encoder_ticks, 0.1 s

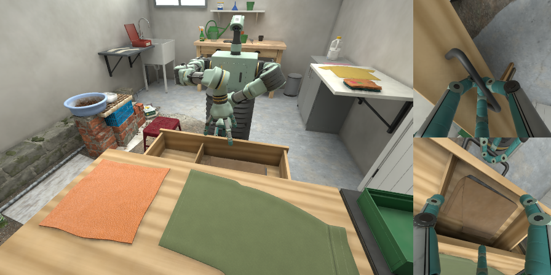R joints 97 3 -82 56 -123 115 107, 598 32 902, 0 14 -99, 1 99 14, 142, tips 0 -82 147, 71 41 147, -71 41 147. L joints 102 3 -127 124 -165 95 -72, 474 7 749, 65 0 -76, -76 0 -65, 0, tips 0 7 145, 5 -3 146, -4 -3 145. Torso joints 218. Base. Camera 1294 121 1358, -80 -19 -57, -24 97 1
3147,2078,1119,2687,645,3359,3262,142,0,-82,147,71,41,147,-71,41,147,3212,2078,602,3464,174,3134,1223,0,0,7,145,5,-3,146,-4,-3,145,218,0,0,2048

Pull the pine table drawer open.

3147,2080,1119,2692,644,3359,3265,142,0,-82,147,71,41,147,-71,41,147,3217,2076,604,3483,176,3145,1229,42,0,-20,124,-29,17,111,30,17,110,218,-13,0,2049
